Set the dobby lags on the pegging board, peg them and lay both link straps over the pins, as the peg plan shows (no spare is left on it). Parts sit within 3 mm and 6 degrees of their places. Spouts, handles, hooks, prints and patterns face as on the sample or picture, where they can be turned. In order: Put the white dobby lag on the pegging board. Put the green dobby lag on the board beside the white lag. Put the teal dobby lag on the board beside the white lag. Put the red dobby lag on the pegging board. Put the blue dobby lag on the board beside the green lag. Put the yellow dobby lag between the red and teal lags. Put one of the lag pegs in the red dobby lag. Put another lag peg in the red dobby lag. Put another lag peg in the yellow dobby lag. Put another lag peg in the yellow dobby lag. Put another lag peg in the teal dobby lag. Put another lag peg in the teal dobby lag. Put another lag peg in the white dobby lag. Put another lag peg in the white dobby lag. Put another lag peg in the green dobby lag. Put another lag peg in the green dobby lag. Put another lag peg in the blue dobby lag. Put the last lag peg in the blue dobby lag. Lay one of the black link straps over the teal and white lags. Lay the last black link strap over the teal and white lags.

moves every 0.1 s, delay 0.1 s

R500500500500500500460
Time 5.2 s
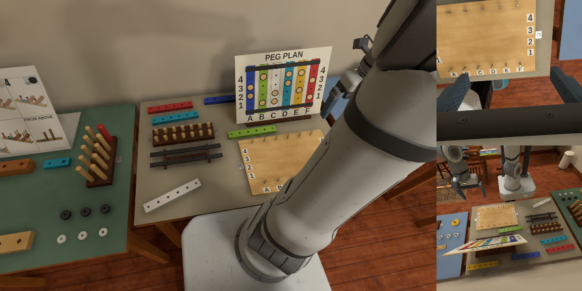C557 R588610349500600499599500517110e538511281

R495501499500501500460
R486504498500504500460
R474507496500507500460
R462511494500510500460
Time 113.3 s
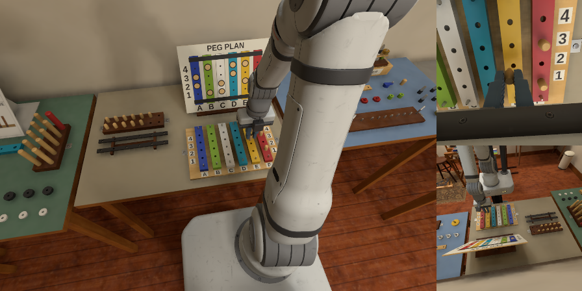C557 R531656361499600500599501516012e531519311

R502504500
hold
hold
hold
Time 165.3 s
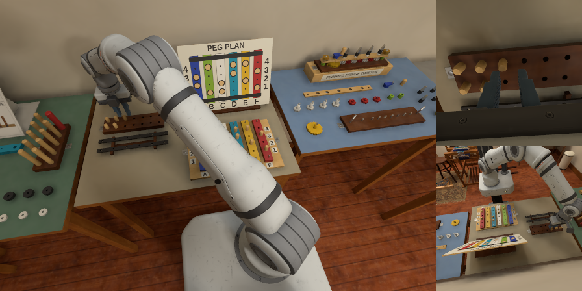C557 R407661393500600500599500516023e467564333

R497515503
hold
R501502500
hold
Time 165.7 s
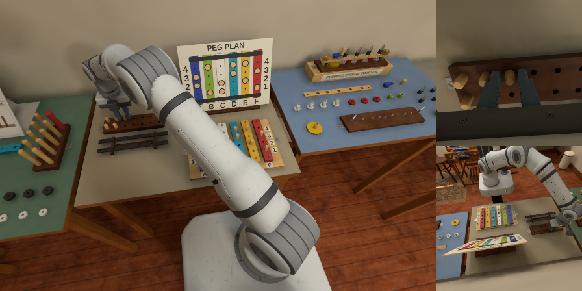C557 R406665394500600500599500516023e466567334

hold
R500499500500499500476
hold
hold
hold
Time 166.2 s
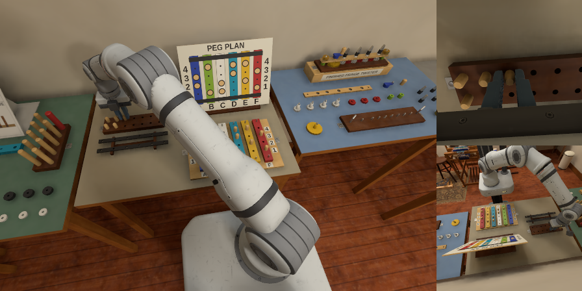C557 R406665394500600500599500517013e466567334

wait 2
R500499499
R500491499
R502481499
R512469497
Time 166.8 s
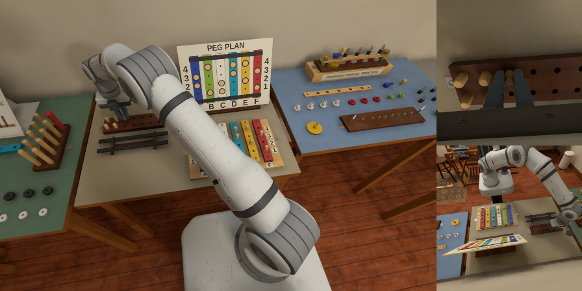C557 R406663394500600500599500517012e467565333

R526464494
R540472491
R550485488
R555495487
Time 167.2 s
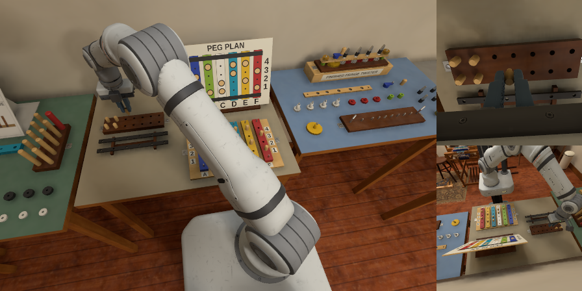C557 R418651391499600501599501517012e477549329

R556498487
R556500487
R556500487
R556500487
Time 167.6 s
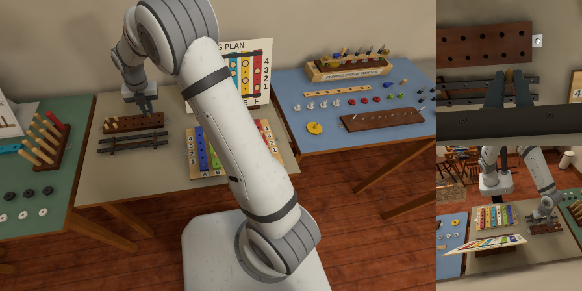C557 R441650385499600500599501517012e490536324

R555500488
R555500488500501499500
R556499487
R556500487
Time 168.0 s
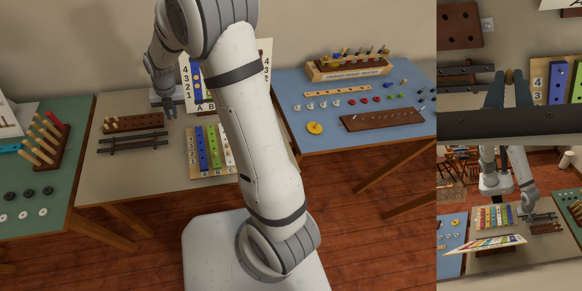C557 R464650380499600500599500516012e502528320

R556501487
R554506488
R549511489
R534516492
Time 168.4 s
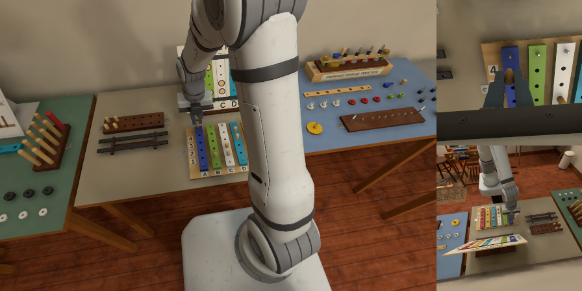C557 R487652374499600500599501516012e512523317

R518517496
R507511499
hold
hold
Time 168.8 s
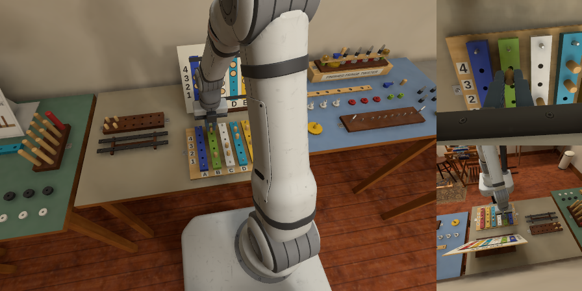C557 R494657372500600500599500516012e514524319

hold
R499500500
hold
R500501500
R501502500499500500500
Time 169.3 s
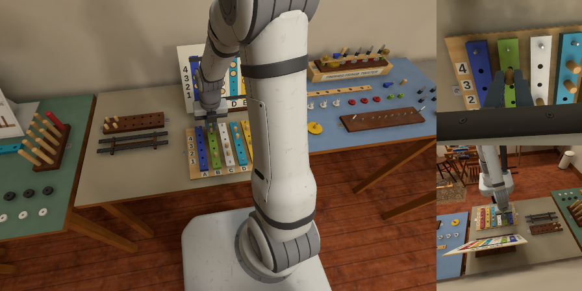C557 R494657373500600500599500516012e514524319

R501505500
R501507500
R500509500
R500510500
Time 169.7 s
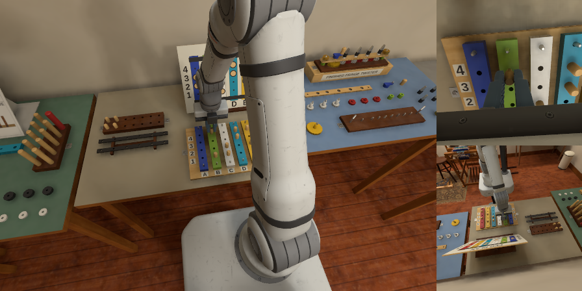C557 R494660373500600499599500516012e513526321

R500512500
R500513499
R500513499
hold
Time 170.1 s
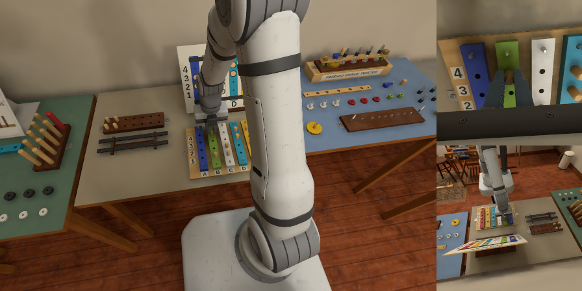C556 R494662373500600500599500516013e512527323

hold
R500504499
R500501499499500499510
R500500499499500499507
R500500499500500500500
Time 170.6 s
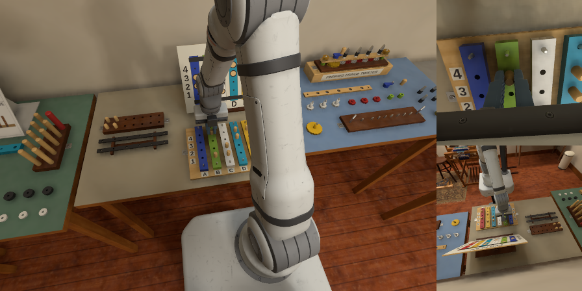C557 R494662373500600499599500516013e512527323

hold
R500498500
R500491500
R497484500500500500504
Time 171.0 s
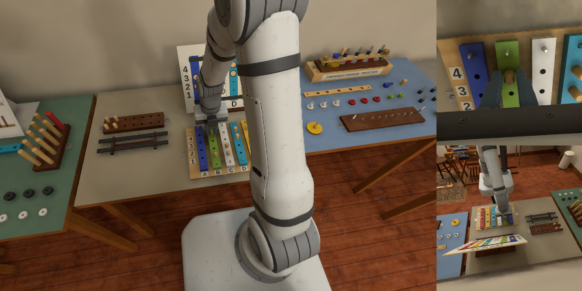C557 R494662372500600499599500516019e513526322

R480482502
R461486504
R449492506
R446497505
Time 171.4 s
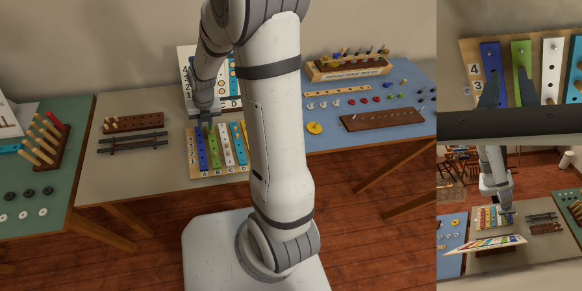C557 R484655374500600500599500516023e508526319

R445499505
R444500506
R444500506
R445500506
